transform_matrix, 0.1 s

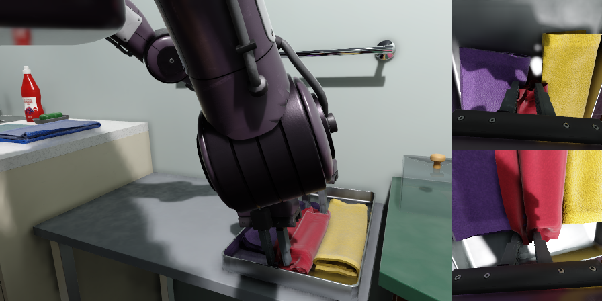R 411 3 741, 11 -17 -98, 46 -86 20, 22. L 615 94 754, 7 -8 -99, 45 -89 10, 26. Base. Camera 21 -429 1104, 53 81 -25, 83 -55 -4
right matrix: 0.882 0.459 0.108 0.411 0.471 -0.865 -0.173 0.003 0.014 0.203 -0.979 0.741; gripper: 0.022
left matrix: 0.890 0.451 0.068 0.615 0.456 -0.886 -0.081 0.094 0.024 0.103 -0.994 0.754; gripper: 0.026
base: 0.000 0.000 0.000

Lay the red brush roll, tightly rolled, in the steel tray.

right matrix: 0.882 0.460 0.107 0.412 0.472 -0.863 -0.182 0.002 0.009 0.210 -0.978 0.742; gripper: 0.018
left matrix: 0.890 0.451 0.068 0.616 0.455 -0.887 -0.081 0.094 0.023 0.103 -0.994 0.755; gripper: 0.022
